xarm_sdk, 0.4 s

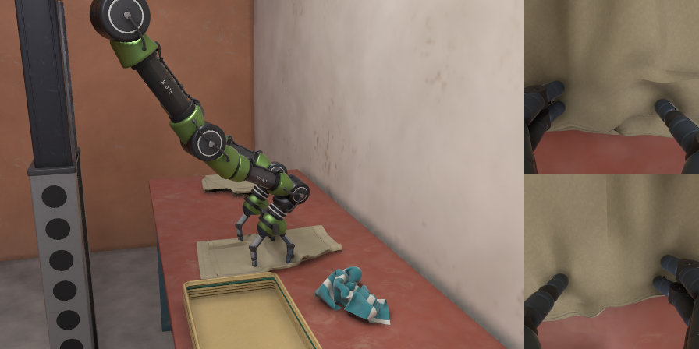R 489 -106 819, 0 1 -100, 100 2 0, 91, tips 0 -54 146, 12 57 147, -12 51 147. L 487 84 820, 0 0 -100, -100 -2 0, 93, tips 0 54 146, 12 -56 146, -12 -56 147. Base. Camera 63 -1580 1539, 25 93 -28, 97 -26 0
right.set_servo_cartesian([488.8, -106.0, 819.3, 179.8, -0.3, 91.2])
right.set_gripper_position(616)
right.move_thumb(0.0, -54.5, 145.8)
right.move_index(11.5, 57.5, 146.9)
right.move_middle(-11.5, 50.5, 146.7)
left.set_servo_cartesian([486.8, 83.9, 819.6, 180.0, 0.1, -88.7])
left.set_gripper_position(627)
left.move_thumb(0.0, 54.3, 145.9)
left.move_index(11.5, -55.5, 146.4)
left.move_middle(-11.5, -56.1, 146.5)
base.move(0.0, 0.0, 0.0)

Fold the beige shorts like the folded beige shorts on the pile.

right.set_servo_cartesian([488.6, -106.1, 818.0, 179.9, -0.3, 91.1])
right.set_gripper_position(363)
right.move_thumb(0.0, -34.0, 144.5)
right.move_index(11.5, 37.4, 146.3)
right.move_middle(-11.5, 33.1, 145.7)
left.set_servo_cartesian([486.2, 84.2, 818.2, 179.7, 0.2, -88.7])
left.set_gripper_position(346)
left.move_thumb(0.0, 31.9, 144.3)
left.move_index(11.5, -33.8, 146.2)
left.move_middle(-11.5, -34.4, 146.3)
